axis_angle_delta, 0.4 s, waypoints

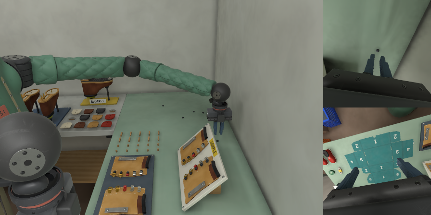R 548 -540 323, 0 0 -100, 0 100 0, 110. L 970 256 59, 0 0 -100, 100 1 0, 16. Base. Camera 734 -809 707, -3 90 -43, 100 1 -4

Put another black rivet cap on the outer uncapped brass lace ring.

right position: 0.0 0.0 0.0; rotation: 0.18 0.96 -0.23 0.1
left position: 0.1 0.2 -4.5; rotation: 0.19 -0.28 -0.94 0.5
base: 0.0 0.0 0.0
